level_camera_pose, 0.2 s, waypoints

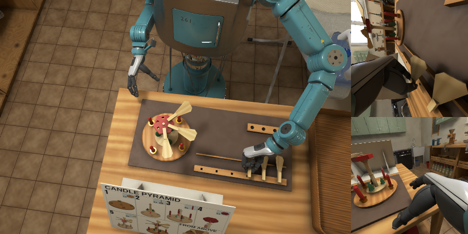R -154 948 475, 47 66 -59, -76 -4 -65, 96, tips 15 -12 123, 21 106 124, 4 106 125. L 263 969 118, -7 74 -66, 99 -5 -16, 1, tips 15 -35 124, 16 -56 126, 7 -44 67. Base. Camera 1034, -3 94 33, 100 3 0
R462737369547566441424496435096t500500500i500500500m500500500 L566742279493574434599495484001t500500500i500500500m500500500 B500500500

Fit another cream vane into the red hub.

L563736280494575434599495485000t502486495i502514495m500500498
